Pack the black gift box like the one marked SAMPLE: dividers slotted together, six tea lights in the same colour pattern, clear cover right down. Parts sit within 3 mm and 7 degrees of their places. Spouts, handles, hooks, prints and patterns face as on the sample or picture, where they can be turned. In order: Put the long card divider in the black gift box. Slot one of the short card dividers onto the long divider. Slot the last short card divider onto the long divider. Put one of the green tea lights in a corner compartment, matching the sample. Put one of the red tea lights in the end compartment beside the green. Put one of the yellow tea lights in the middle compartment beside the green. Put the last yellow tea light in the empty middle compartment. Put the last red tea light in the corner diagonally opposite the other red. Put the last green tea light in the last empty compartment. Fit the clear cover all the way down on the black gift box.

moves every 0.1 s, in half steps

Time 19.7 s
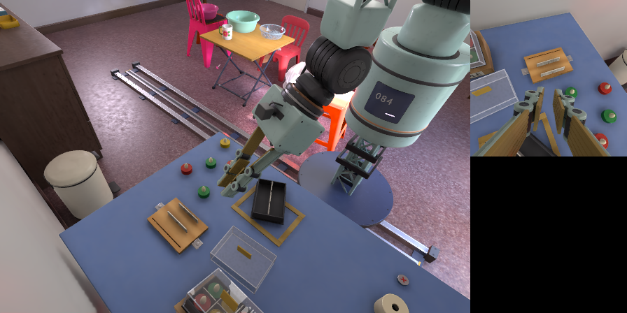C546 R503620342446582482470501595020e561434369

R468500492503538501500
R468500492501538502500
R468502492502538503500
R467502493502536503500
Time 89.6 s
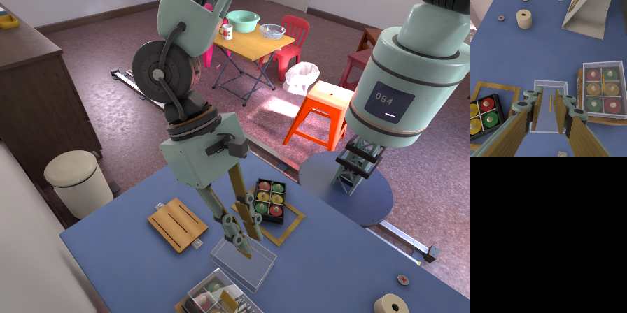C546 R512619309542584466436501423024e537454378

R494508490497488499500
R497508495
R499506498498500501500
R500502500
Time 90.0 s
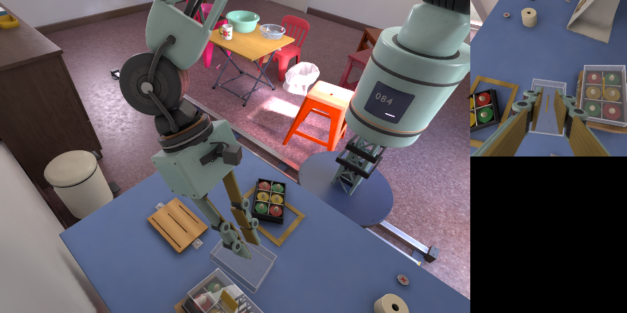C546 R512620307544584468441500419024e536458376

hold
hold
R500508500
R498516501
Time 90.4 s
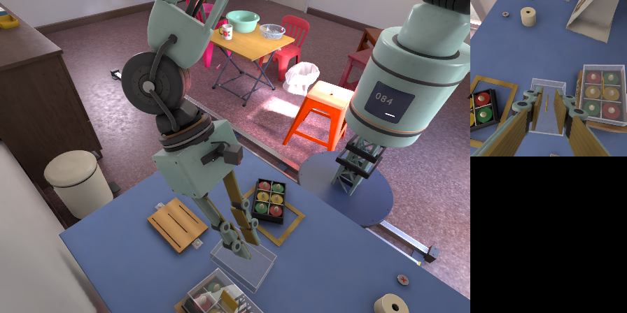C546 R511621307544584467441500420024e536458376

R498524501
R498528501
R500526500
R500518500
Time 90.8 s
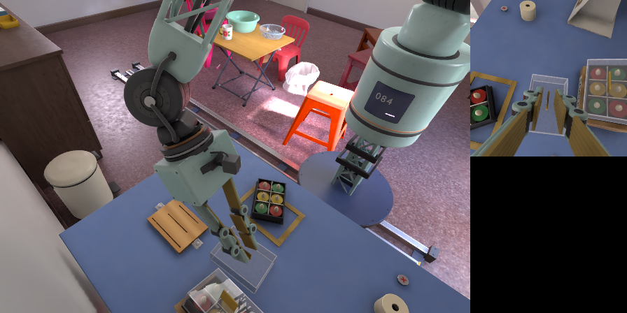C546 R511627307544584468441500419024e534462375

R500508500
R498506501
hold
R500500500500500500476
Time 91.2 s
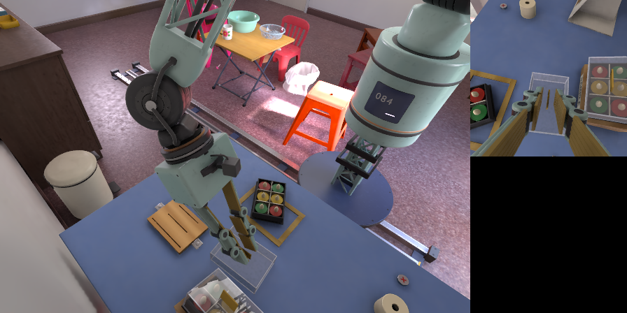C546 R511628307544584467441500420024e534463375

hold
hold
hold
hold
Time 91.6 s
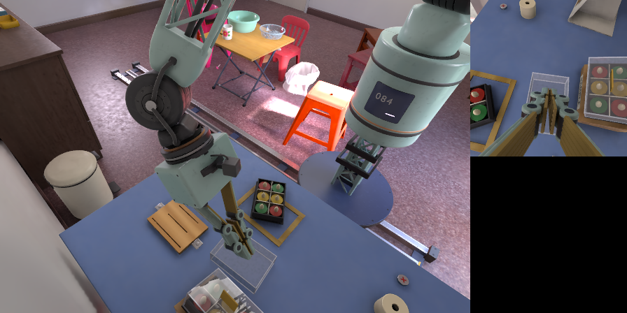C546 R511628307544584467441500420001e534463375

hold
hold
hold
hold
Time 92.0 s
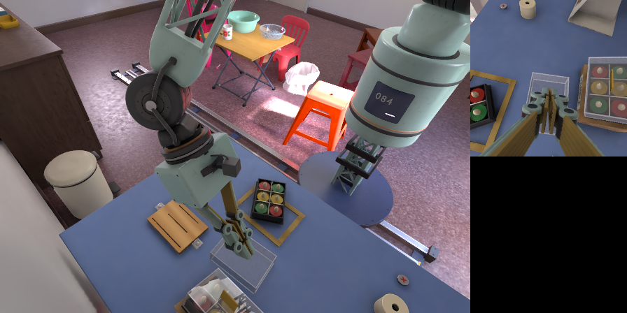C546 R511628307544584467441500420000e534463375

hold
R500490500
R501478502
R505462509500506500500
R507452517500514500500
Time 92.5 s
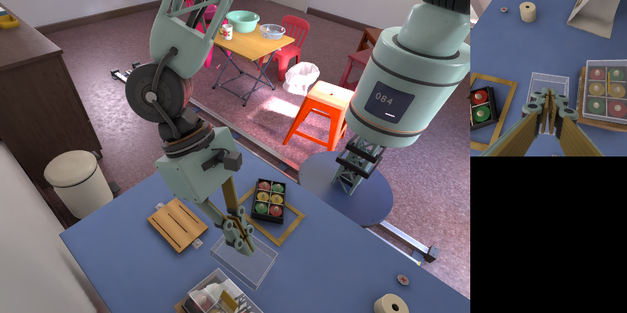C546 R512624308543584467439500421000e535459376

R514452529500524500500
R520464539500530500500
R523478545501532497500
R521484546501534497500
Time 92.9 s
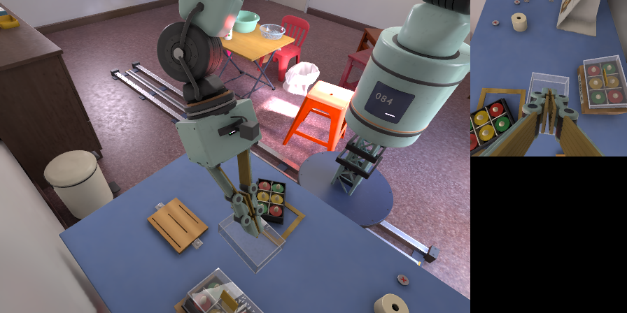C546 R515615316534584457423499436000e540445385

R520490544501534497500
R522492543502534499500
R523496545503534498500
R521496546503534498500
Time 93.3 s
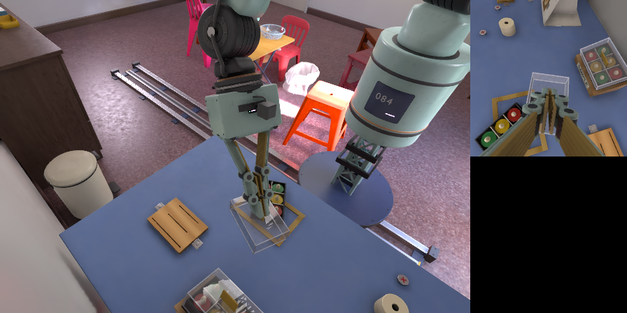C546 R520614325522583449409499459000e543435392

R521498546502534499500
R523500545502532499500
R523502545502534499500
R522502543502534499500
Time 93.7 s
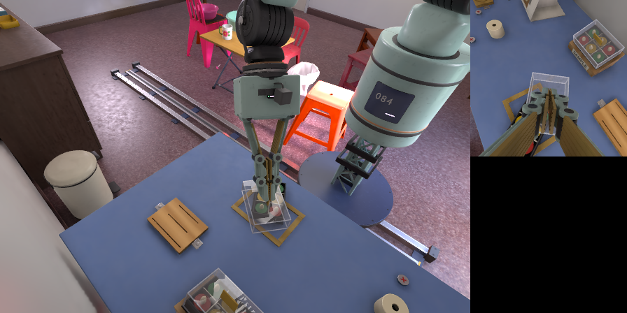C546 R525614335508583445401499485000e546429397

R523504545502534499500
R520506544502534499500
R517508539502530499500
R513508532502524499500
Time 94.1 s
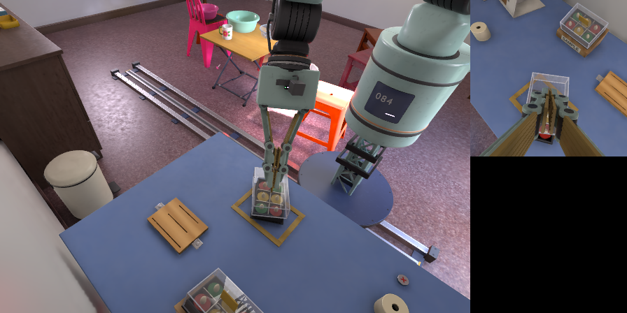C546 R529615345494583445400499510000e547427398

R509510520502516499500
R507510512502510499500
R503510505
R501506502
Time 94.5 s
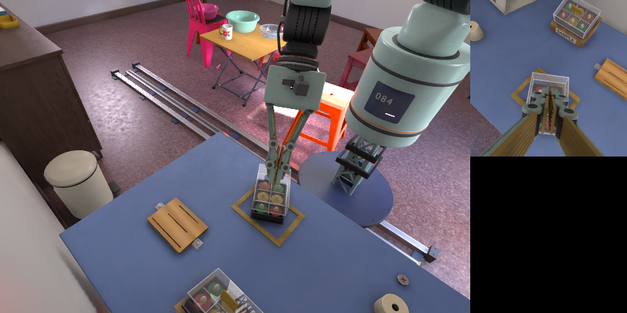C546 R531617348490584446402500519000e547428397

R500504500
R500502500
R500500500500502500500
hold
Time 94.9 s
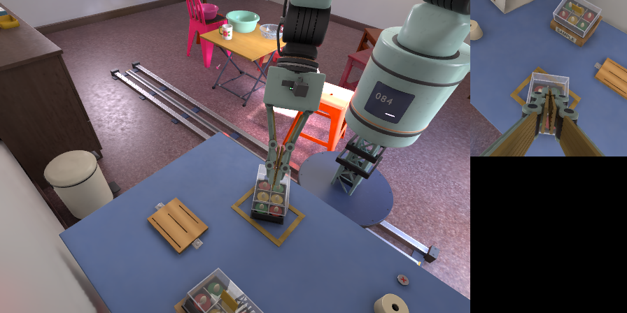C546 R530617348490584446402500519000e547428397

hold
R500510500
R502518499
R502522499
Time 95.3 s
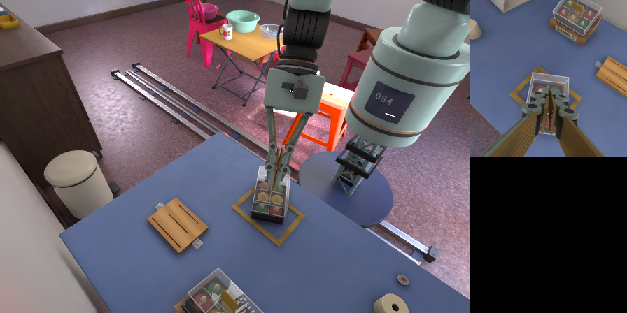C546 R531619348490584447402500519000e545430396

R503522501
R500522500
R500524500
R500522500
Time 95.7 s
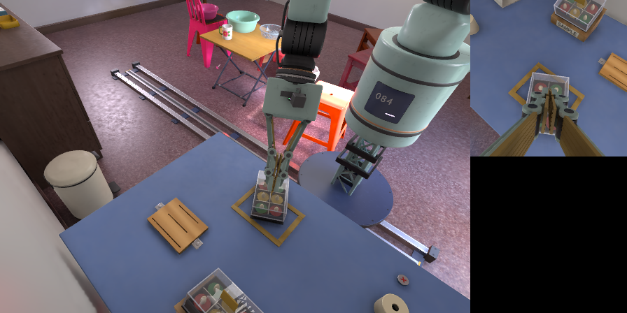C546 R531624348489584447402500519000e542435394

R500522500
R500518500
R500510500
R500508500
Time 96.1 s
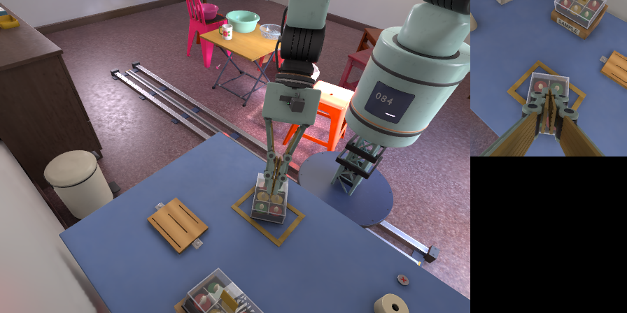C546 R531626348489584447402500519000e541437394

R500504500
hold
R500502500
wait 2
R500502500500500500514
hold
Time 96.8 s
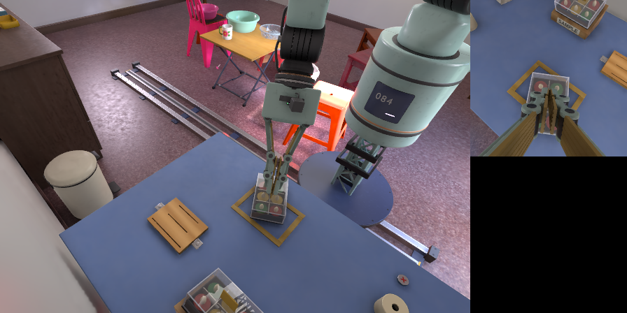C546 R531626348490584447402500519010e541437394

hold
hold
R500494500
R500484500
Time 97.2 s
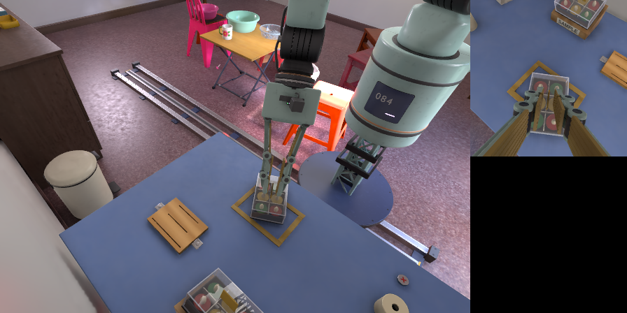C546 R531626348489584446402500519020e541437394

R501468502
R501448506
R502430512
R505420525
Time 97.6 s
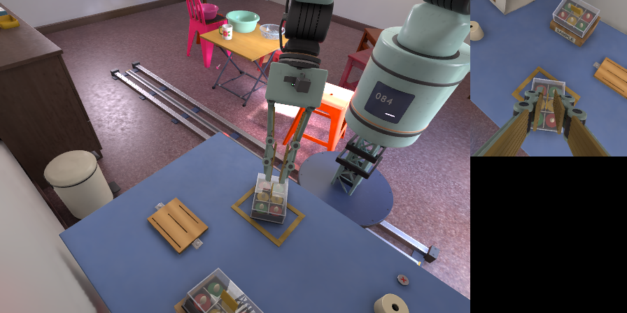C546 R531613350489584447402500519020e548427398

R505426529
R506438527
R503456517
R502470512
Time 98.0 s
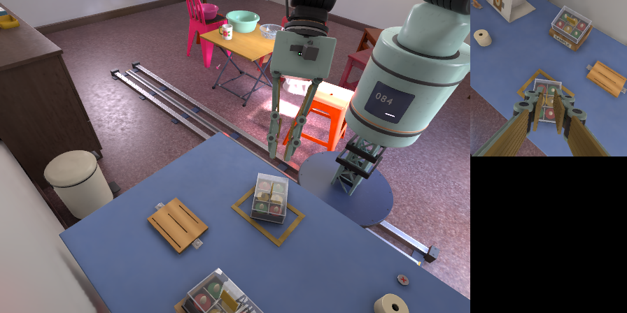C546 R532601355489584447402499519020e557414408

R502482508
R500490504
hold
R500500500
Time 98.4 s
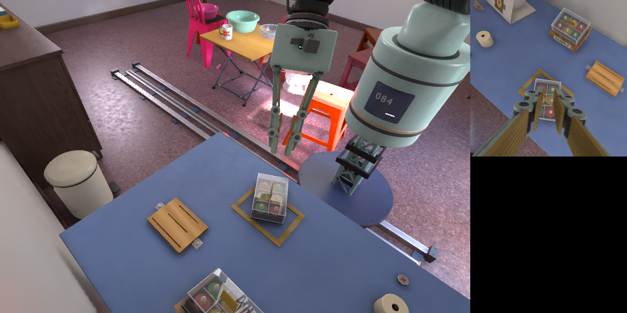C546 R532599356489584447402500519020e559411410

hold
hold
hold
hold
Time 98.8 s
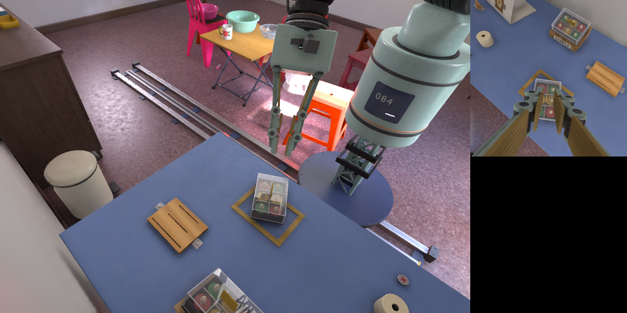C546 R532599356489584447402500519020e559412410

hold
hold
hold
hold
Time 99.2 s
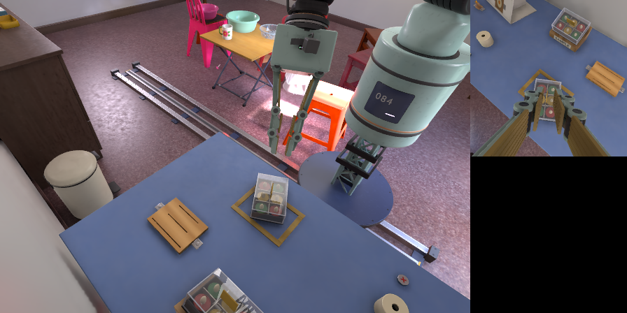C546 R532599356489584447402500519020e559412410

done
